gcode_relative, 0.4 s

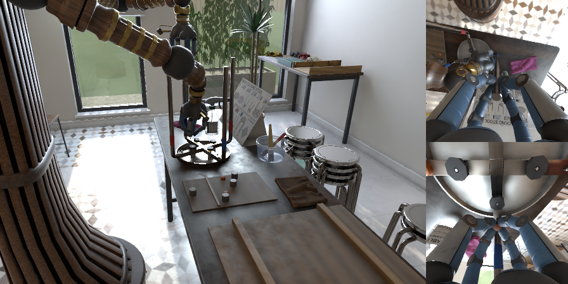R 591 264 84, -9 23 -97, -89 42 18, 15, tips 0 -17 178, 17 0 178, 0 18 178, -17 0 178. L 571 314 424, 0 0 -100, -82 57 0, 14, tips 0 16 179, 17 0 179, 1 -17 180, -17 0 179. Base. Camera 301 -1199 685, 24 88 -40, 96 -26 1

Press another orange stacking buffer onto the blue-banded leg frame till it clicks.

T1 G91 G1 X-0.5 Y1.0 Z-13.5 A0.0 B0.0 C0.0 S0.1
T2 G91 G1 X0.0 Y0.0 Z0.0 A0.0 B0.0 C0.0 S0.0
